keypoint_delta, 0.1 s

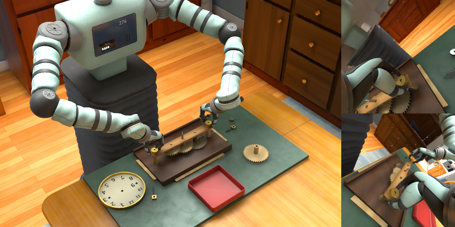R -97 1162 1204, -1 100 -1, 81 1 59, 18, tips 12 18 104, 13 61 106, 5 36 62. L 112 1161 1355, -1 100 -1, 73 0 -69, 18, tips 13 -18 104, 13 -61 105, 5 -37 62. Base. Camera 1264, -2 63 77, 100 3 0

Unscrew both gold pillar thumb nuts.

R499499501490501512509500495t500500500i500500500m500500500 L499500500491500498513501504t500500500i500500500m500500500 B500500500
